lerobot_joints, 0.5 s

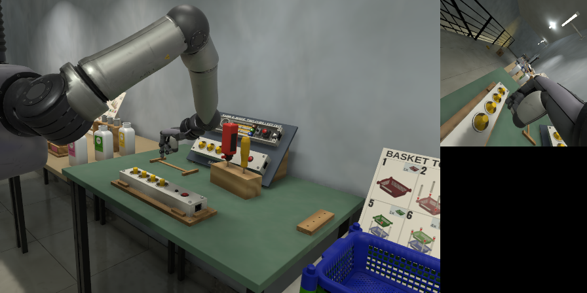R joints 137 32 7 103 -141 48 57, 459 -104 148, -2 34 -94, 20 92 33, 0, tips 18 37 68, 15 40 104, 5 37 63, -8 34 55. Torso joints 763. Base. Camera -307 -666 433, 87 42 -26, 45 -89 5
{"j1.pos": 136.7, "j2.pos": 32.0, "j3.pos": 7.0, "j4.pos": 103.2, "j5.pos": -141.4, "j6.pos": 48.0, "j7.pos": 57.2, "grip.pos": 0, "thumb_x.pos": 17.9, "thumb_y.pos": 37.2, "thumb_z.pos": 67.6, "index_x.pos": 14.6, "index_y.pos": 40.1, "index_z.pos": 104.3, "middle_x.pos": 5.2, "middle_y.pos": 36.8, "middle_z.pos": 62.8, "ring_x.pos": -8.3, "ring_y.pos": 34.0, "ring_z.pos": 55.4, "t1.pos": 762.8, "forward.pos": 0.0, "left.pos": 0.0, "turn_left.pos": 0.0}

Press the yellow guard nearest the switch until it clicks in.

{"j1.pos": 137.5, "j2.pos": 31.7, "j3.pos": 6.7, "j4.pos": 103.3, "j5.pos": -141.4, "j6.pos": 48.5, "j7.pos": 57.8, "grip.pos": 0, "thumb_x.pos": 17.4, "thumb_y.pos": 37.3, "thumb_z.pos": 67.9, "index_x.pos": 14.5, "index_y.pos": 40.7, "index_z.pos": 104.5, "middle_x.pos": 5.3, "middle_y.pos": 36.7, "middle_z.pos": 63.4, "ring_x.pos": -8.1, "ring_y.pos": 33.3, "ring_z.pos": 55.6, "t1.pos": 762.8, "forward.pos": 0.0, "left.pos": 0.0, "turn_left.pos": 0.0}
